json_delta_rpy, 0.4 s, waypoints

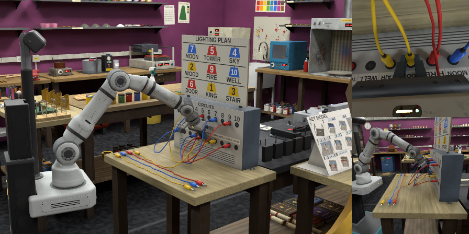R 773 -11 967, 56 14 -81, -25 97 0, 16. Base. Camera -300 -2013 1587, 40 89 -22, 91 -41 0

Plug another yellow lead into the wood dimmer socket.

{"arm": {"position": {"x": -1.0, "y": -0.5, "z": -0.3}, "rotation": {"roll": 0.2, "pitch": 0.5, "yaw": 0.0}, "grip": 0.28}}
